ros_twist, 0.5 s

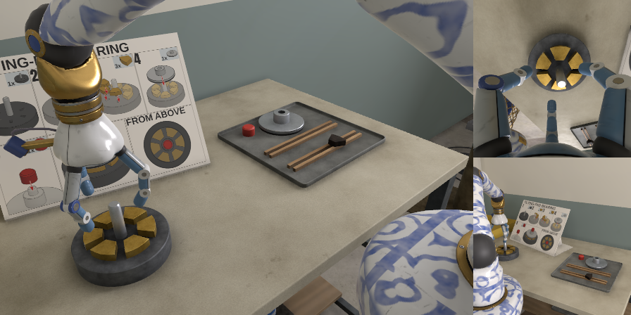R 519 327 115, 0 0 -100, 58 -82 0, 83, tips 0 -44 147, 47 27 145, -44 24 146. Base. Camera 27 452 479, 67 -52 -53, -62 -78 -3

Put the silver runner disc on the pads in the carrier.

twist: {linear: {x: 0.072, y: -0.233, z: 0.028}, angular: {x: 0.00, y: 0.00, z: 0.00}}
gripper: {position: 0.071}
thumb: {thumb_x: 0.000, thumb_y: 0.000, thumb_z: 0.000}
index: {index_x: -0.005, index_y: -0.003, index_z: 0.000}
middle: {middle_x: 0.006, middle_y: -0.003, middle_z: 0.001}
cmd_vel: {linear: {x: 0.000, y: 0.000}, angular: {z: 0.000}}
